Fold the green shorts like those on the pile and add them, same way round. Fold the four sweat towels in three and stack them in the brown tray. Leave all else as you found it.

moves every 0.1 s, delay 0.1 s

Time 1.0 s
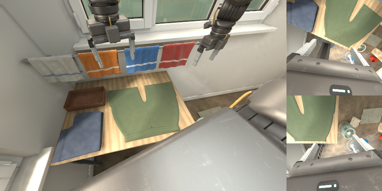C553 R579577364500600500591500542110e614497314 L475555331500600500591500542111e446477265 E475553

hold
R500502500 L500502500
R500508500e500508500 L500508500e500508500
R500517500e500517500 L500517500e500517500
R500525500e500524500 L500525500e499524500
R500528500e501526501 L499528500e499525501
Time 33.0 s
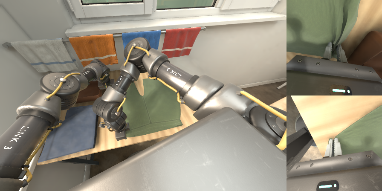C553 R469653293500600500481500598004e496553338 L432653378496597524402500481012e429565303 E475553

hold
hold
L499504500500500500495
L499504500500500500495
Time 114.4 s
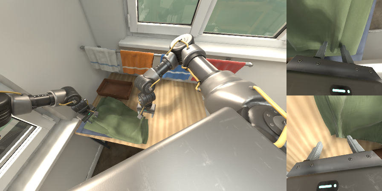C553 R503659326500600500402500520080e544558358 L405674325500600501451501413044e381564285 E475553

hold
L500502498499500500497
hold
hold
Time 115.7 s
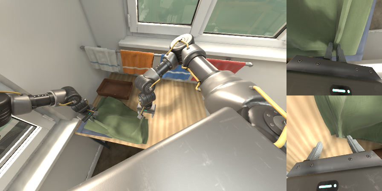C553 R503659326500600500402500520080e544558358 L406674325500600501451501413013e381564285 E475553

L499503499499500500494
L499503499499500500494
L499503500499500500495
L500503500500500501495
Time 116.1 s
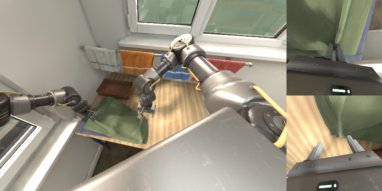C553 R503659326500600500402500520080e544558358 L405674325501600501451501413011e380564285 E475553

L500503500500500501495
hold
hold
hold
hold
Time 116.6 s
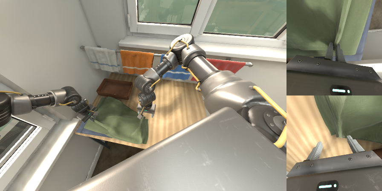C553 R503659326500600500402500520080e544558358 L405674325500600500451500413010e381564285 E475553

L498498500500499500500
L497493499500497500500
L496489499500496500500
L496487498500496500500
L495489496499496500500
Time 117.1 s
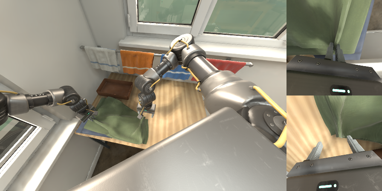C553 R503659326500600500402500520080e544557358 L405671324500600500453500412009e380562284 E475553

L494492496499496500500
L491495495500495500500
L489496494500494500500
L487498491500494500500
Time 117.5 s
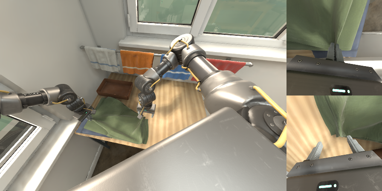C553 R503659326500600500402500520080e544557358 L402668323500600500458500409004e377560282 E475553

L486498490500494500500
L486499489500494500500
L487499489500493500500
L490500489500494500500
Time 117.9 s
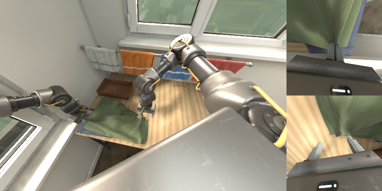C553 R503659326500600500402500520080e544557358 L397667319500600500466500406004e372560278 E475553

L491501490500494500500
L493503490500494500500
L494506490500494500500
L495508491500495500500
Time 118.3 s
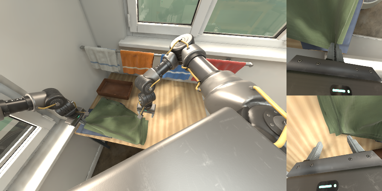C553 R503659326500600500402500520080e544557358 L394668315500600500474500403004e368560274 E475553

L496508492500496500500
L497505495
hold
L500500500
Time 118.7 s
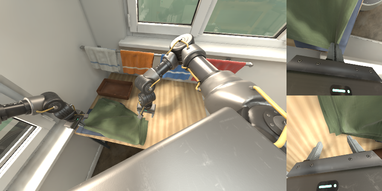C553 R503659326500600500402500520080e544557358 L392670312500600500479500402004e367562272 E475553

hold
hold
R500500500500500500497 L503502501499499500500
L505503503
R500501500 L507504504
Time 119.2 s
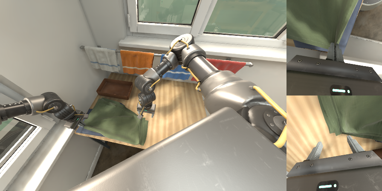C553 R503659326500600500402500520080e544557358 L392671312500600500480500402004e367562272 E475553

R499501500 L507503505500500500513
R499501499 L505502503
R498501499 L503501501501500500526
hold
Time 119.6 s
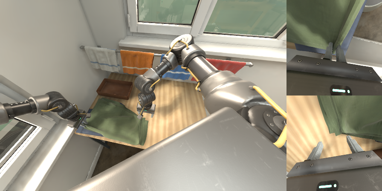C553 R503659326500600500402500520077e544558358 L395672314500600499480499402017e369564274 E475553

R498501499 L500498499500500500507e501495502
R498502499 L502484499500499500500
L506470500500497500504
R498502500 L510468498500494500500
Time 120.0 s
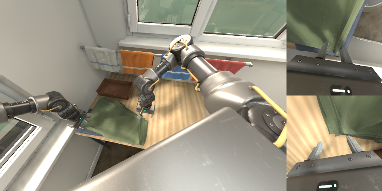C553 R503660326500600500402500520077e543558358 L395670314500600500480500402038e369562274 E475553

R498502499 L514474497500491500503
R497503499 L519482495500488500500
R498503499 L522487495499486500500
L517492496499490500500
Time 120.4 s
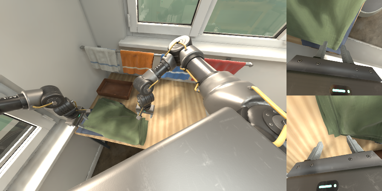C553 R502661326500600500402500520077e542559358 L400660313500600500492500400045e368555274 E475553

hold
hold
hold
hold
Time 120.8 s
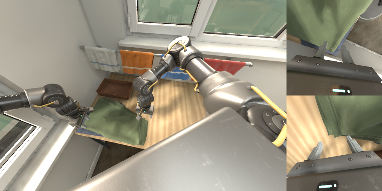C553 R501661325500600500402500520077e542560357 L405657312500600500501500400045e369555275 E475553

hold
R499501499 L515496496500493500503
R498502499 L531493492500487500506
R497503499 L543491488501483500500
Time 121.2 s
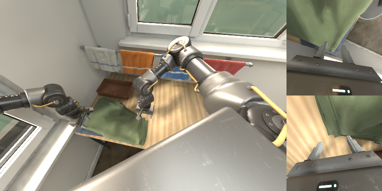C553 R501661325500600500402500520077e542560357 L406657311500600500503500400045e369555275 E475553

R497503499 L547491487500482500507e518500517
R497503499 L549493487500481500500e524501521
R497502499 L550495487500481500500e529501524
R497502500 L549497487500481500500e531506523
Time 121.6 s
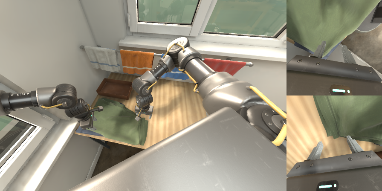C553 R500662325500600500402500520077e541561357 L424654307500600500527500404054e376555282 E475553

R498503499 L549498486499480500500e533507523
R497502499 L548499487500480500500
R498503498 L546503486500480500503e538504522
R498502499 L545504487500481499500e542499521
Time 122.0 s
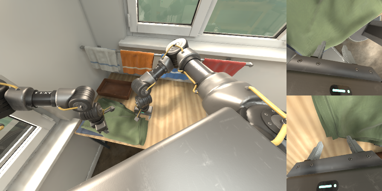C553 R499663325500600500402500520077e540562357 L442653301499600500551500414054e389558291 E475553

R498502499 L543506487500481499500e542503518
R498502499 L542508487500482500500e540512515
R498502499 L542510487500482500500e541516513
L541512488500483500500
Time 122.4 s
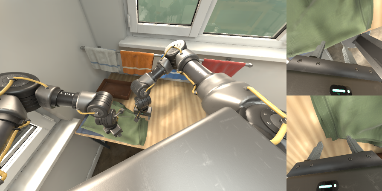C553 R498665324500600500402500520077e538563356 L460656296500600500571500430057e405561298 E475553

R499501499 L541513488500483500500
R499500500 L539513488500484500500
R499501500 L538514487500484499500
L535514488500486499500
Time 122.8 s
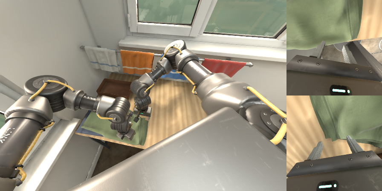C553 R498665324500600500402500520077e538563356 L475660291499600500585501448057e422567302 E475553

R499500499 L532514489500487500500
L520509494500492500500
L509504497
hold
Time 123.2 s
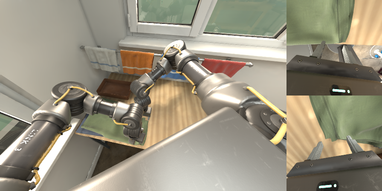C553 R497665324500600500402500520077e538563356 L488665287500600500593500463057e434574302 E475553

hold
hold
hold
R500505500 L501504500
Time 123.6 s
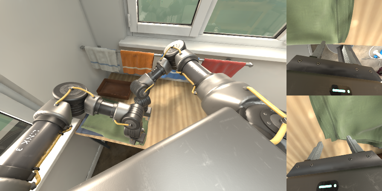C553 R497665324500600500402500520077e538563356 L488666287500600500593500463057e434574302 E475553

R498511499501501500497e496507499 L502510500
R497515498501501501500e496510498 L502515500500501500500
R497516498 L502516500
R498517498500500501500 L502516500500501500500
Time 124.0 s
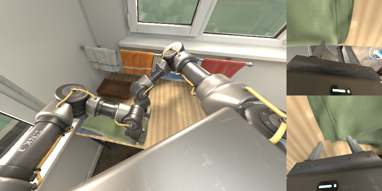C553 R497669324499600501402499521074e536566356 L488669287500600500593500463057e434576301 E475553

R498518498500500501500 L503517499500501500500
R497518498 L502517500
R497516499500500501496 L502516500500501500500
R497515498500500502500 L501515500500501500500
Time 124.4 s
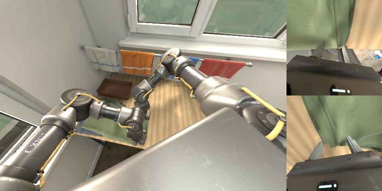C553 R496676323498600501402498521074e536572355 L489676287500600500592500461057e435582300 E475553

R498513499 L502513499
R499509499 L501508500500501500500
hold
hold
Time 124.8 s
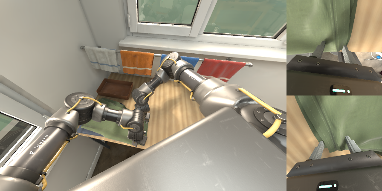C553 R495681323497600501402497521070e537576354 L490681287500600500592500460057e436585298 E475553

hold
hold
hold
R501501500 L500501500
R500503500 L500503500
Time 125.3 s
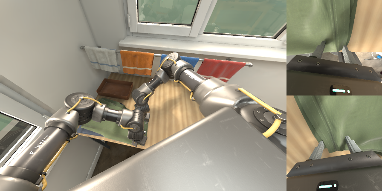C553 R495681323497600501402497521070e537576354 L490681287500600500592500460057e436585298 E475553

R500504500 L500504499
R500504500 L500504499
R500504500 L500504500
R500504500 L500504500
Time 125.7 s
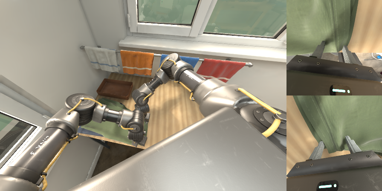C553 R495682323497600501402497521070e537577354 L490682287500600500592500460057e436586298 E475553

L500504500
hold
L500503500
R500504500500500501493 L500503500500500499493
R499503500 L499503500
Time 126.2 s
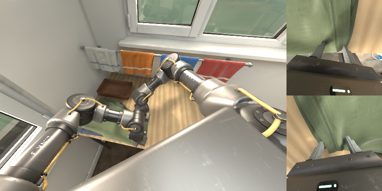C553 R495682323497600501402497521070e536577354 L490682288499600500592501460057e437586298 E475553

R498503500500500501490 L498503501499500499490
R496503501500500501492 L498503501499500500490
R496503501500500501490 L498503501499500499492
R496504501
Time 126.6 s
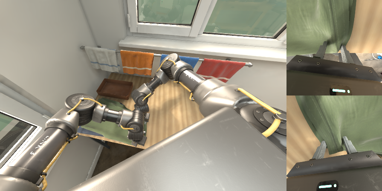C553 R494682323497600501402497521051e536577354 L489682288499600500592501460040e436586298 E475553

R496503501500500500490 L498503501500500499494
R495503501500500500490 L498503501
R496504501500500501493 L498503501500500500493
R496503501500500501500 L497503501
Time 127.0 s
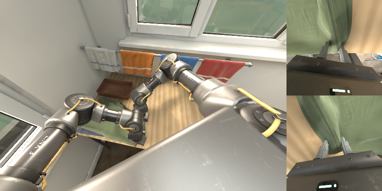C553 R493682323498600501402497521040e535577353 L489682288500600501592501460034e435586298 E475553

R496503501500500501490 L498503501499500499494
R497504501500500500493 L497503501
R497504501500500500490 L498504501499500499494
R497503501 L497504501
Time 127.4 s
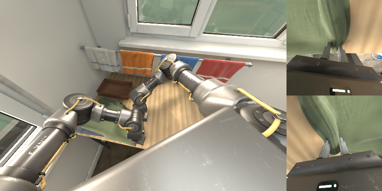C553 R492682324497600501402497521028e534577353 L488682288500600500592500460023e434586298 E475553

R497504501500500500490 L498503501500500500493
R496504501 L497503501
R497504501500500500492 L497504501500500500494
R496504501 L496504501
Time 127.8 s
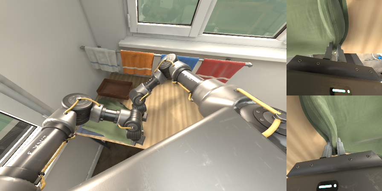C553 R491682324497600501402497521015e533577353 L487682289500600500591500460014e433586298 E475553

R497504501500500500494 L496504501499500500495
R497504502500500500494 L496504502499500500495
R497504502500500500495 L496504502
R497504502500500500495 L496504501
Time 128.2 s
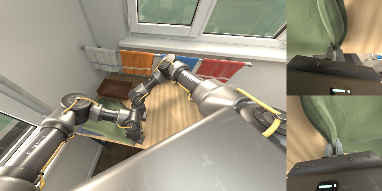C553 R489682324497600501402497521009e532577353 L486682289501600500592499460009e432586298 E475553

R498504501500500500495
hold
hold
hold
R499496503500501500500 L496496501
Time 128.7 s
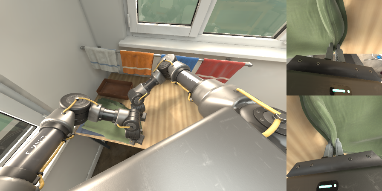C553 R489682324497600501402497520009e532577353 L486682289501600500592499460009e432586298 E475553

R500489504500502499500 L495488502500501501500
R500483506500503499500 L495481503
R500480505500503499500 L496477502500501501500
R499477505499503499500 L495475502500502501500
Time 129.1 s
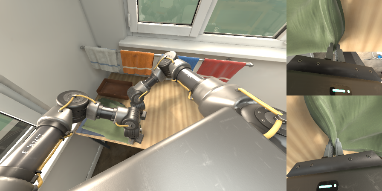C553 R489677325498600501403498523009e533574353 L485677290500600500591500459009e431583299 E475553

R499476505499503498500 L494475503
R499477507500504498500 L493475504
R498477507500504499500 L492475505499501500500
R498478507500504499500 L491475505499502500500
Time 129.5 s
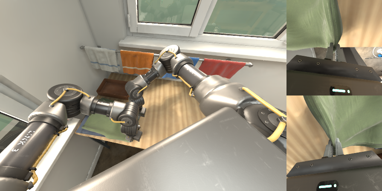C553 R489668327499600500404499527009e533567355 L482667291499600501591501458009e429575301 E475553

R497478508500505500500 L491475506e490474504
R496479508500505500500 L491477506e493470504
R496480508500505500500 L490478507500501500500e494467503
R495481508501505499500 L489478507500502500500e492471501
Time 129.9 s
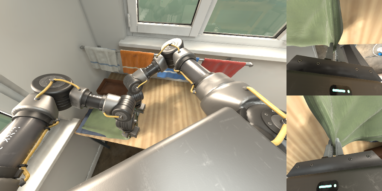C553 R487660330499600499406500533009e533561356 L479657294499600500590501456009e425565302 E475553

R495483508501505499500 L489480507e490477500
R495485508501505500500 L489482507499502500500
R496487507500505500500 L489484506
R497491506 L493489504
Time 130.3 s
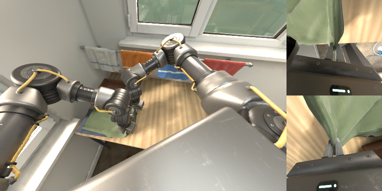C553 R485653332500600500408500539009e533556356 L475649297500600500589500454009e421556303 E475553

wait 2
L500500499
hold
B501500504
B505500515
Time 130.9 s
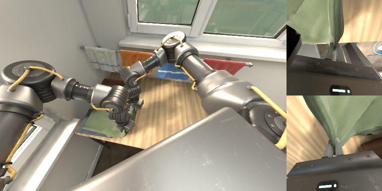C553 R485652333500600499408500540009e533554356 L474647298500600500589500454009e419553302 E475553

B510500532
R498500502 L497501500 B515501550
B518501563
B521501570
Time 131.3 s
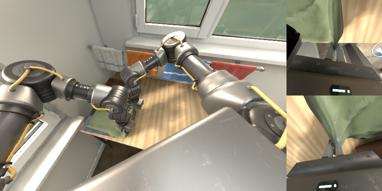C553 R484652333499600499408500540009e532554356 L473647298499600500589501454009e418553303 E475553

B522501573
L500500498 B522501572
B520501566
B517501555
